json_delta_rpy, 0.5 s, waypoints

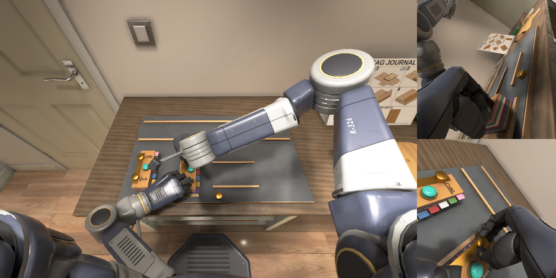R 399 85 956, -1 0 -100, 90 43 -1, 15, tips 14 32 124, 24 63 125, 6 62 124, -10 42 59, -22 41 54. L 302 68 946, 53 -40 -75, -25 77 -59, 0, tips 21 -44 81, 17 -50 125, 6 -44 74, -10 -40 66, -22 -39 59. Base. Head 0 54. Camera 105 -1 1479, 59 0 -81, 0 -100 0

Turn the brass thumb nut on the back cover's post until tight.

{"right": {"position": {"x": 0.8, "y": 1.0, "z": 0.4}, "rotation": {"roll": -0.3, "pitch": -0.7, "yaw": -25.1}, "grip": 0.01, "thumb": {"thumb_x": 3.7, "thumb_y": 16.5, "thumb_z": -5.6}, "index": {"index_x": -2.4, "index_y": -9.2, "index_z": -3.1}, "middle": {"middle_x": 0.0, "middle_y": -5.9, "middle_z": -2.4}, "ring": {"ring_x": 0.0, "ring_y": 1.4, "ring_z": -3.0}, "little": {"little_x": 0.1, "little_y": 1.1, "little_z": -2.0}}, "left": {"position": {"x": 0.2, "y": 0.6, "z": -3.6}, "rotation": {"roll": 0.1, "pitch": 0.4, "yaw": 0.0}, "thumb": {"thumb_x": 0.8, "thumb_y": 0.1, "thumb_z": 0.7}, "index": {"index_x": 0.0, "index_y": -0.4, "index_z": -0.9}, "middle": {"middle_x": -0.2, "middle_y": 0.1, "middle_z": -0.2}, "ring": {"ring_x": 0.1, "ring_y": 0.2, "ring_z": 0.4}, "little": {"little_x": 0.3, "little_y": 0.8, "little_z": 0.6}}, "base": {"forward": 0.1, "left": 0.1, "turn_left": 0.0}}
